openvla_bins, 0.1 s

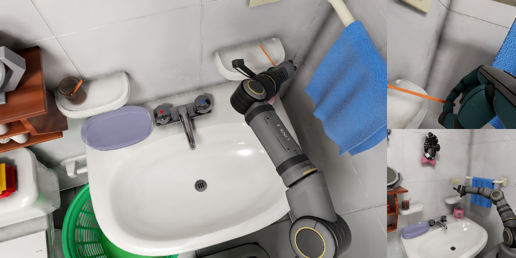R 232 -164 829, 11 -22 97, 90 -38 -19, 0, tips 15 30 90, 16 43 92, 5 37 56. Camera 966, -1 -37 -93

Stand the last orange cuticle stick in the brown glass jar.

128 128 128 128 128 128 0 128 128 128 128 128 128 128 128 128
